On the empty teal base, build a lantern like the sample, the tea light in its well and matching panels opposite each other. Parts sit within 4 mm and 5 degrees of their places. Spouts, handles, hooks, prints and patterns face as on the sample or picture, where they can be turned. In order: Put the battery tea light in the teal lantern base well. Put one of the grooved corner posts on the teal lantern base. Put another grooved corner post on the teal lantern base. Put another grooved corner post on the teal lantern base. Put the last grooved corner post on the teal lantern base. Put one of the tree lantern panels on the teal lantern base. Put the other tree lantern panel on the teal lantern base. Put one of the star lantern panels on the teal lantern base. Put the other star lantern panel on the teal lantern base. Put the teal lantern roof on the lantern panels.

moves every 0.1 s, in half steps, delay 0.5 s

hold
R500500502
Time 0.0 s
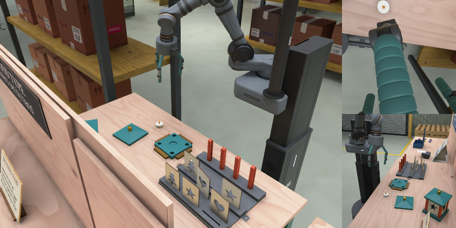C533 R487656588494599516401496488128e546561581

hold
R500500502 B500500501
R501500504 B500500502
R501500506500502500500 B500500503
R503500506 B500500504
R503500506500502500500 B501500504
R502500508500502500500 B501500504
R502500510500502500500 B501500505
R502500512500502500500 B500500506
R504500511500502500500 B500500507
R504500511500504500500 B500500507
R503500514 B501500507
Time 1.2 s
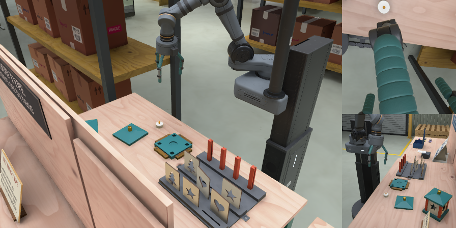C533 R487656588494599516401495489128e546561580

R503500518500504500500 B501500508
R503500518500504500500 B501500509
R505500515500504500500 B501500510
R505500515500504500500 B501500510
R506500519500504500500 B501500511
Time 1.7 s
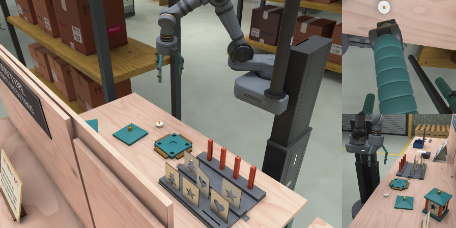C533 R488656588494599516401496489128e546560580

R504500522500504500500 B501500511
R506500521500504500500 B501500512
R506500521500504500500 B501500512
R506500521500506500500 B501500513
R507500523500506500500 B502499513
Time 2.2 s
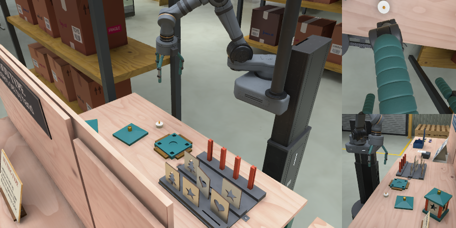C533 R487656588494599516401496489128e546560580

R507500525500506500500 B502499514
R507500527500506500500 B502500515
R507500527500506500500 B501500515
R507500525502506500500 B501500516
R510500529502506500500 B502500516
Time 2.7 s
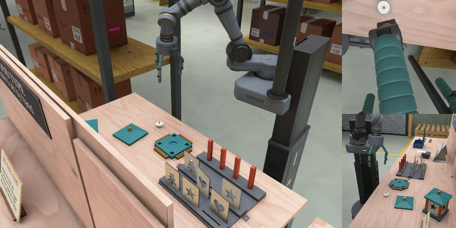C533 R487656588494599515401495489128e546560580

R510500529500506500500 B502500517
R508500531500508500500 B502499517
R508500531500508500500 B502499518
R510500531500508500500 B502500518
R508500531500508500500 B502500518
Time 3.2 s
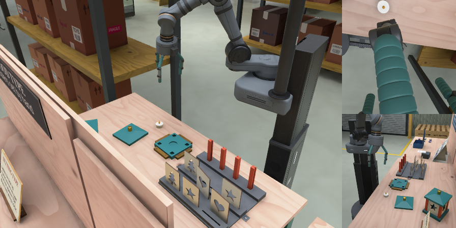C533 R487656588494598516401495488128e546559579

R508500531500508500500 B502499519
R509500535500508500500 B502499520
R511500535500508500500 B502500520
R510500533500508500500 B502500520
R508500533500508500500 B502499520
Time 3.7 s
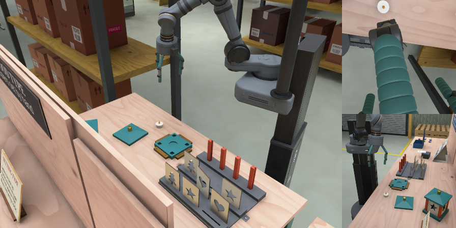C533 R487656589494599516401495489128e545559579

R509500537500508500500 B502499521
R512500539500508500500 B502499521
R511500537502508500500 B502499522
R509500537502508500500 B503499522
R509500537500508500500 B503499523
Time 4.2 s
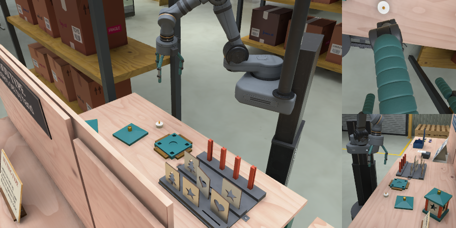C533 R487656588494599516401495489128e545558579

R512500539500510498500 B503499523
R512500540500510500500 B502499523
R512500539500510500500 B502499523
R512500539500510500500 B502499524
R510500539500510500500 B503499524
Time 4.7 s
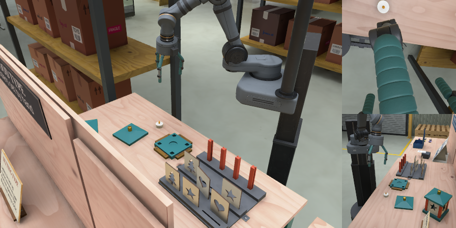C533 R487656588493599516401495488128e545558578

R510500541500510500500 B503499524
R512500540500508500500 B503498524
R512500540500508500500 B502498525
R512500540500510500500 B503498525
R512500540502510500500 B503499525
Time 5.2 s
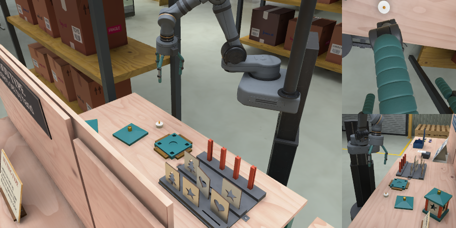C533 R487656588494599515401495489128e545557577

R510500541502510500500 B503498525
R510500541500510500500 B502498525
R513498544500510500500 B502498525
R512500542500510500500 B502498525
R510500541500512500500 B503498525
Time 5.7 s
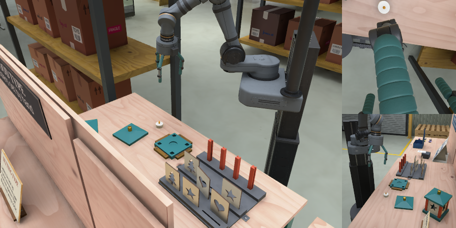C533 R487656588493599515401495489128e545557577

R510500541500510500500 B503498526
R510500541500510500500 B503498526
R512500540500510500500e502500510 B502498526
R512500540502512500500 B502498526
R512500540502510500500 B503498526
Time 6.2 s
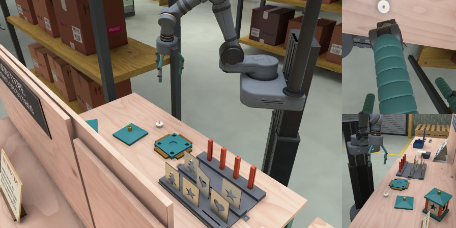C533 R487656589493599515401495489128e545556576

R510500541500510500500 B503498526
R510500543500510500500 B502497526
R510500543500510500500 B502497526
R512498540500510500500 B502498525
R510500539500510500500 B502498525
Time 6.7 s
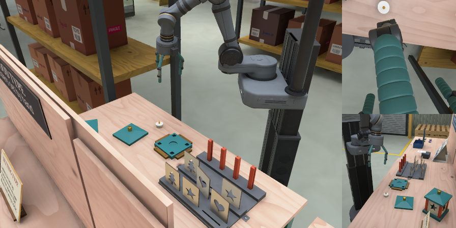C533 R487656588493599516401495489128e544556575

R510502541500510500500 B502498526
R510500541500510500500 B502497526
R510500541502510500500 B502497525
R510500541502510500500 B502498525
R508500539500510498500 B502498525
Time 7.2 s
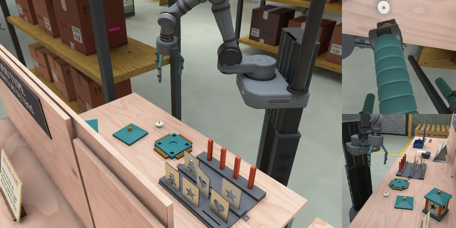C533 R487656588493599515401495488128e544556574

R509500537500510500500 B502497525
R510500539500510500500 B502497525
R510500541500510500500 B502497524
R508500539500510500500 B501497524
R507500537500510500500 B501498524
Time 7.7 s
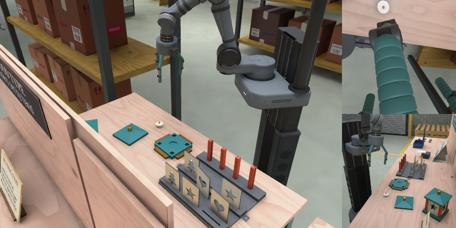C533 R487656588494599516401496488128e544556573

R509500537500510500500 B502498524
R507500535502510500500 B501497524
R507500535502510500500 B501497524
R509498537500510500500 B502498523
R507500535500508500500 B501498522
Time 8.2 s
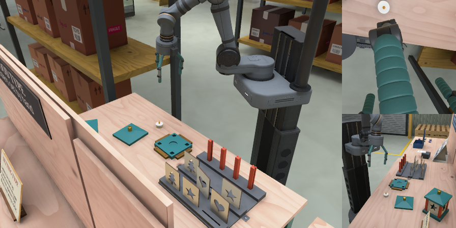C533 R487656589494599515401495488128e544556573

R507500535500508500500 B500498522
R509500535500510500500 B501498523
R509500535500510500500 B502497522
R504502532500508500500 B501497521
R504500534500508500500 B500498521
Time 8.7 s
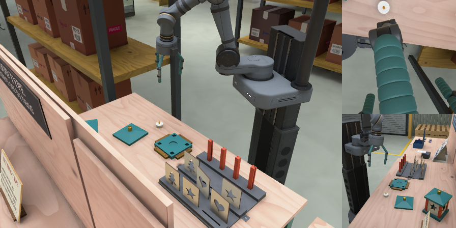C533 R487656588494599516401496488128e543556572

R508498533500508500500 B501498521
R508498531502508500500 B501498521
R504502530502508500500 B500498520
R504502532500508500500 B501498519
R508500531500508500500 B501498519
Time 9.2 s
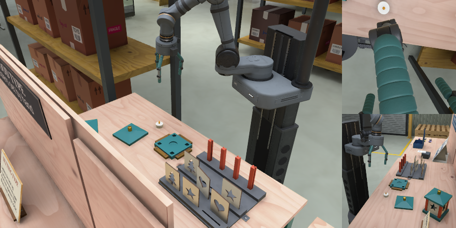C533 R487656589494599515401496489128e543555571

R505500527500508500500 B500498519
R505500527500508500500 B500498519
R505500527500506500500 B501498518
R503500528500506500500 B501498517
R503500526500506500500 B500498516
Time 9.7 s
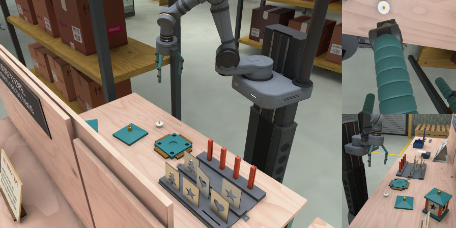C533 R487656588494599516401495489128e543555570

R505500526500506500500 B500498516
R507498525500506500500 B500498516
R504500522500506500500 B500499516
R502500522500506500500 B501499515
R502500522502506500500 B501499514
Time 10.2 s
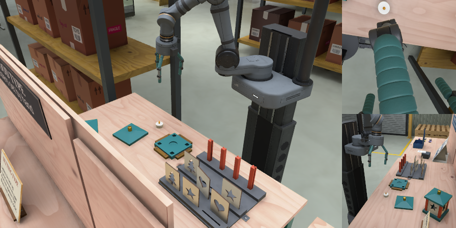C533 R487656588494599515401495488128e543555570

R502500522502506500500 B500498513
R504500522500506500500 B500498513
R504500520500506500500 B500499513
R501500518500504500500 B500499512
R503500516500504500500 B500499511
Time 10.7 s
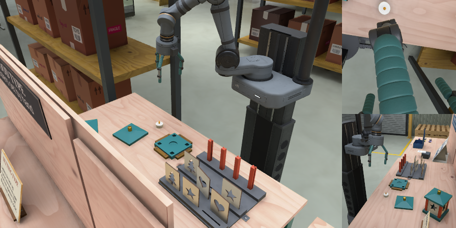C533 R487656588494599516401495488128e543555569

R501500516500504500500 B500499511
R501500516500504500500 B500499510
R503500516500504500500 B500499510
R503500514500504500500 B500499509
R503500514500504500500 B500499508
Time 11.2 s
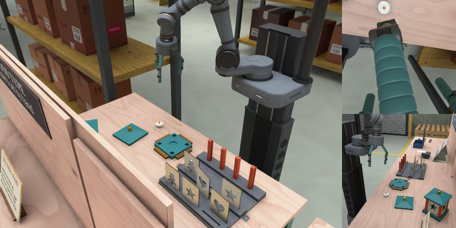C533 R487656588494599516401495488128e543556569

R500500512 B500499508
R500500510500502500500 B500499507
R502500510500504500500 B500500507
R502500510 B500500506
R502500508 B500500505
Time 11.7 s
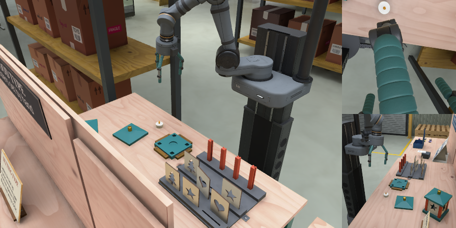C533 R487656588494599516401496488128e543556569

R502500508500502500500 B500499504
R500500508 B500499504
B500500504
R500500502
R502500502 B500500502
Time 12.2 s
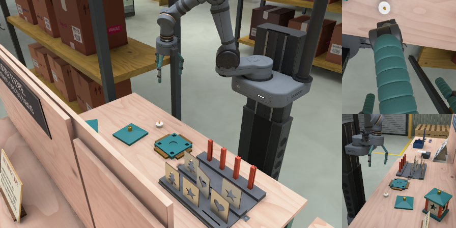C533 R487656588494599515401496488128e543556569

hold
R498500502500502500500
hold
hold
hold
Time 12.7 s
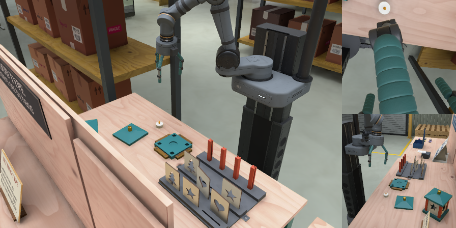C533 R487656588494599515401496488128e543556568

R500502500
R500512500e500512500
R500524500e500526500
R500536500e500538500
R500546500e498542500
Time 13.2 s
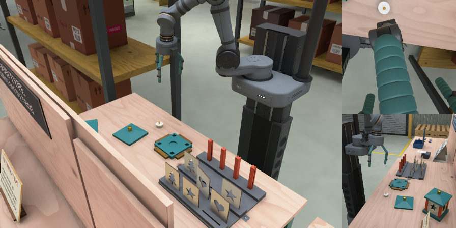C533 R487656588494599515401496489128e543556568

R500554500e494544501
R500548500e496542501
R500542500e500540500
R500540500e500540500
R500540500e500540500
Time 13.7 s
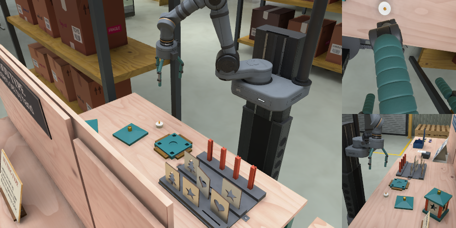C533 R487664588494599515401496489128e543563569

R500540500e500540500
R500538500e502540500
R500540500e502542500
R500542500e500542500
R500540500e500540500
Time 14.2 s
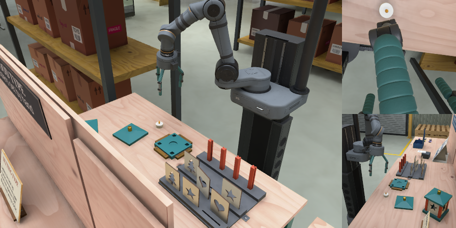C533 R487676588494599515401496489128e542574569

R500538500e502540500
R500536500e504542499
R500526500e506538499
R500512500e506522499
hold
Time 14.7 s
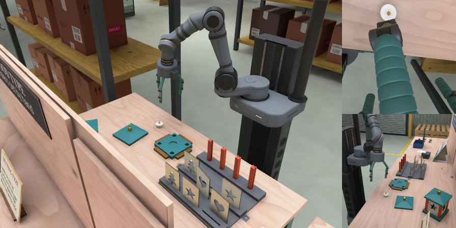C533 R487687588494599515401496489128e542585569

hold
R500502500
hold
R500502500500500500460
R495508493500494498460
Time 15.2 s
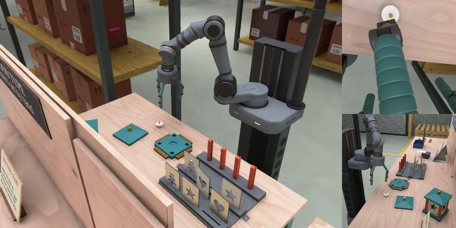C533 R487693588494599515401496489128e543592568

R484520481497486496460
R476530472495466493460
R476534468492446491460
R476534468490436490460
R476534470490434490468
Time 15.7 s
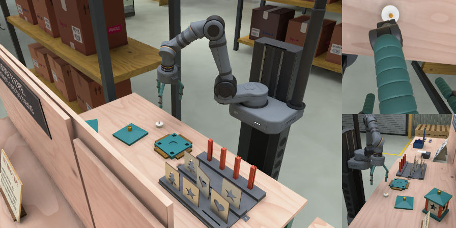C533 R487693588494599515401496487123e542592568

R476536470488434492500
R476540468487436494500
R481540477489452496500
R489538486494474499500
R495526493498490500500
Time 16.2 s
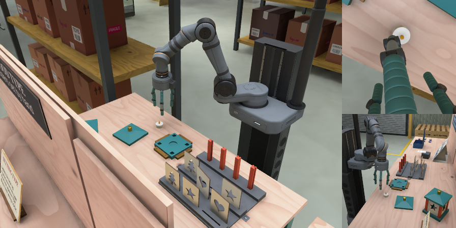C533 R480702579498600507418502443080e531596571

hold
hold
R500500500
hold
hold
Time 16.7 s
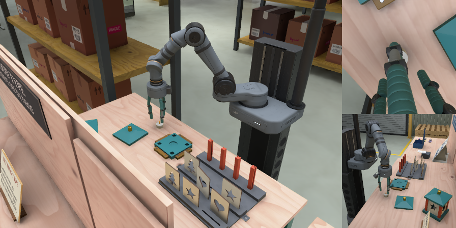C533 R476712574501600500444500417066e522601572

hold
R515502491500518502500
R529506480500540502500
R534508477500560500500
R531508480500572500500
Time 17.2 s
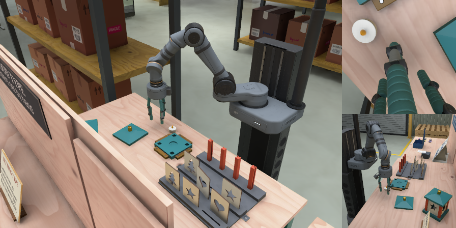C533 R476712574501600500444500417066e521601572

R529508482500578500500
R529506482500580500500
R531506480502580498500
R531508480502576498500
R531508480500564500500
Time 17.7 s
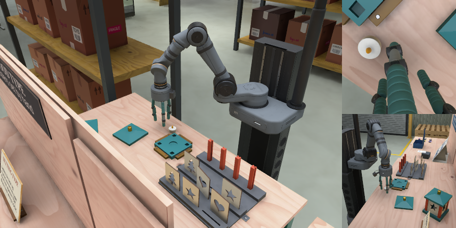C533 R483714570499600500416499446066e525599569

R531508482500548500500
R522504488500526500500
hold
hold
hold
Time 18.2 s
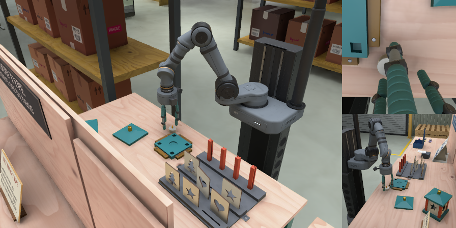C533 R491716565499600500401500513066e530597563

R500514500500500500493
R500528500
R500530500
R500524502
R502514502
